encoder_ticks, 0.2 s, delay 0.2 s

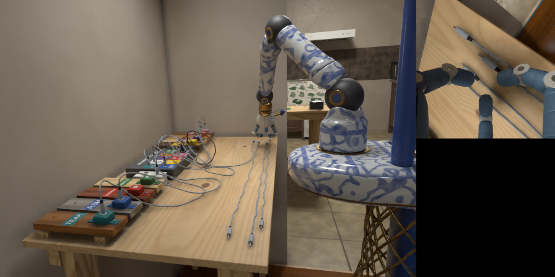R joints 33 41 -24 112 -51 6 -86, 328 -476 56, 2 -54 -84, 3 84 -54, 30, tips 0 -23 132, 20 12 133, -20 12 133. Torso joints 579. Base. Camera 248 988 395, 25 -94 -23, -97 -24 -6
2425,2513,1776,3320,1464,2116,1064,30,0,-23,132,20,12,133,-20,12,133,579,0,0,2048

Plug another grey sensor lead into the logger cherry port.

2430,2574,1743,3296,1454,2078,1068,30,0,-23,132,20,11,133,-20,12,133,579,0,0,2048
